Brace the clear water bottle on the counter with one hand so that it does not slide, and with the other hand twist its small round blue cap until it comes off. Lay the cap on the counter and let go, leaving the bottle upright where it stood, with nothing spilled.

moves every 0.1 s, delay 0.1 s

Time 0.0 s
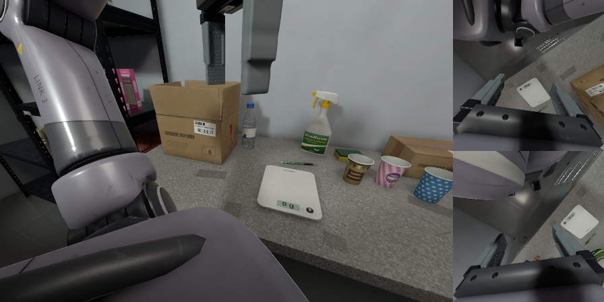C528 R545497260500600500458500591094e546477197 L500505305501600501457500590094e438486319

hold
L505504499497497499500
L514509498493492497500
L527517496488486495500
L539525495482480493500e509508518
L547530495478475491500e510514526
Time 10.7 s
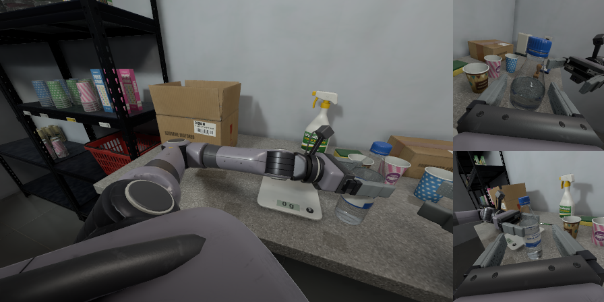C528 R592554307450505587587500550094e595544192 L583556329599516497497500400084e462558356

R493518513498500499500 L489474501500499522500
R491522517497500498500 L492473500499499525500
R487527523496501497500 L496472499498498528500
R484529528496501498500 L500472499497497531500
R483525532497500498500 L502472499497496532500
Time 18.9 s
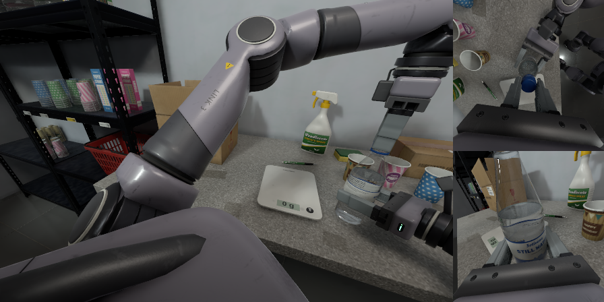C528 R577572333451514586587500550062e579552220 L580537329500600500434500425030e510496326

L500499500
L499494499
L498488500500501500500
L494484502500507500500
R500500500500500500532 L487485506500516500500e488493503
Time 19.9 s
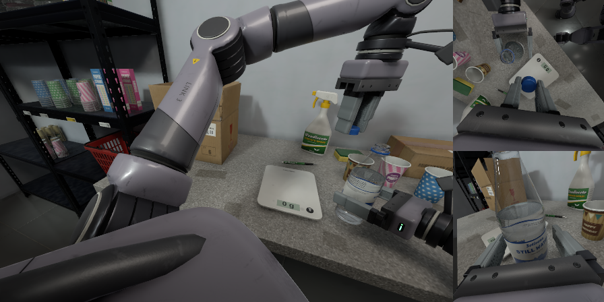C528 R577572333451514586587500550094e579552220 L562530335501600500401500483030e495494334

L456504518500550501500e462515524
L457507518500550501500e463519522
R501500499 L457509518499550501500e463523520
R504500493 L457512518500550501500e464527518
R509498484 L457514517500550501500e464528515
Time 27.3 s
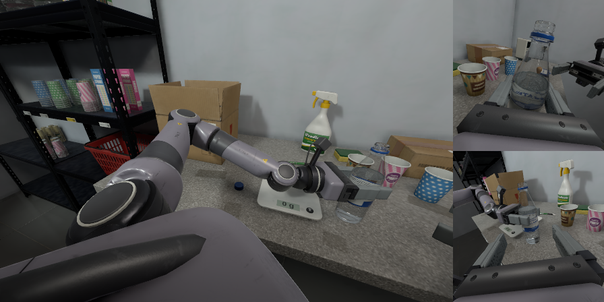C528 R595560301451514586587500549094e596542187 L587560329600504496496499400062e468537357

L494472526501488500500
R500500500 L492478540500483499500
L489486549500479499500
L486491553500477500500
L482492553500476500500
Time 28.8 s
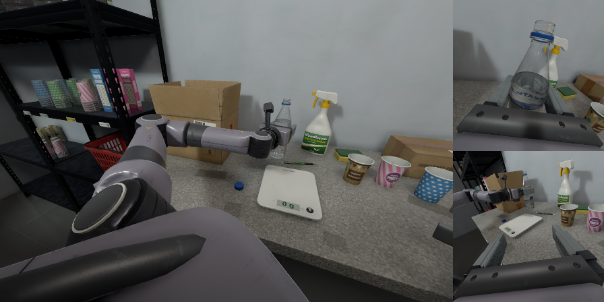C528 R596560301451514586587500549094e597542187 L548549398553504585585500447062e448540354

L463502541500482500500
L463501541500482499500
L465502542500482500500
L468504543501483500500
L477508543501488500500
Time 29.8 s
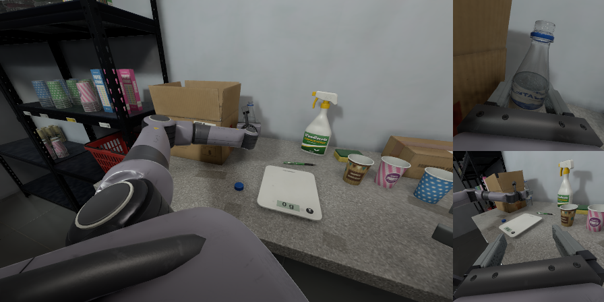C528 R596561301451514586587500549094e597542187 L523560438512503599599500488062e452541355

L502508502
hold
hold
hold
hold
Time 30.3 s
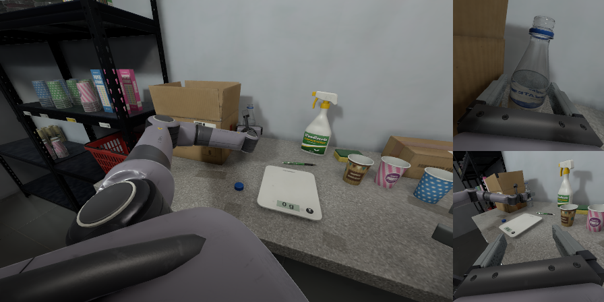C528 R596561301451514586587500549094e597542187 L524562439513503599599500487084e453541356

hold
hold
hold
L498499491
L497498481
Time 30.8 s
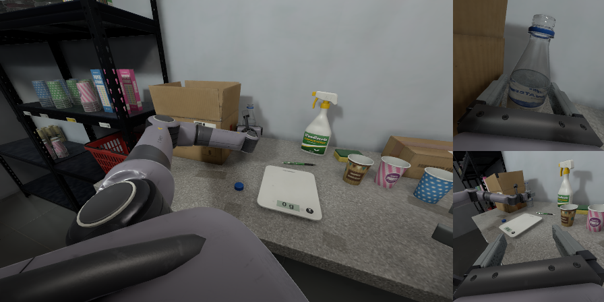C528 R596561301451514586587500549094e597542187 L524562438513503599599500487084e454541356

L495495470
L494493461500499500500
L493488453
L493483451
L493480454500499500500
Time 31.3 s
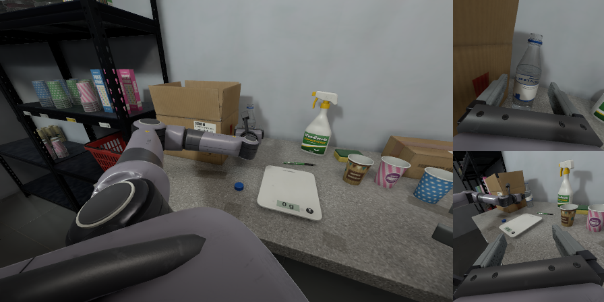C528 R596561301451514586587500550094e597542187 L521558419512503599599500487084e445543354

L494480460
L496483469
L497488479500499500500
L498494490
hold
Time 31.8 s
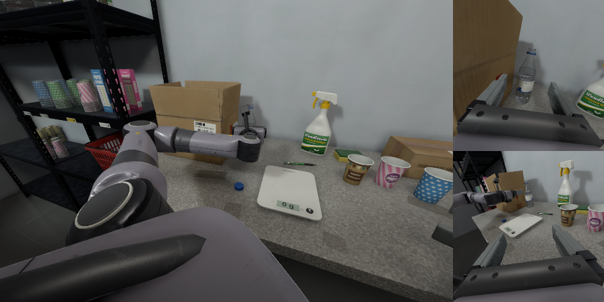C528 R596561301451514586587500550094e597542187 L519550402511504599599500489084e441543352

hold
L500500500
hold
hold
hold
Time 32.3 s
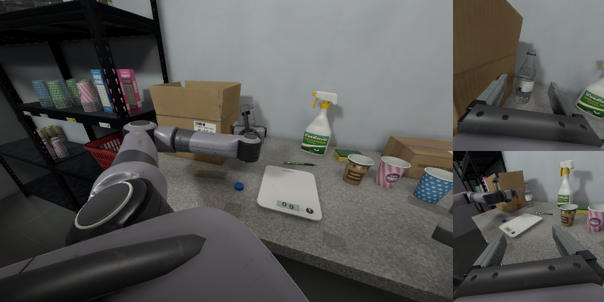C528 R596561301451514586587500549094e597542187 L519550401511504599599500489084e441543352

hold
hold
hold
hold
hold
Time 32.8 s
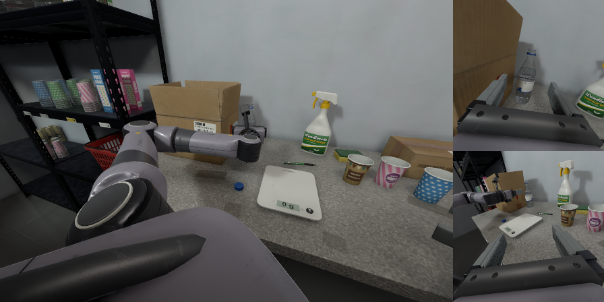C528 R596560301451514586587500549094e597542187 L519550401511504599599500489084e441543352

done
